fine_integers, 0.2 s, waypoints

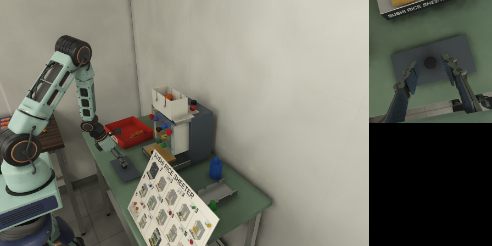R 405 203 71, 41 -1 -91, -1 -100 1, 50. Base. Camera 133 -830 841, 48 74 -48, 84 -54 0
40495,20266,7130,30630,-115,6620,5025,0,0,0

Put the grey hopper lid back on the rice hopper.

40775,20375,5430,30643,30,6504,5027,1,5,0
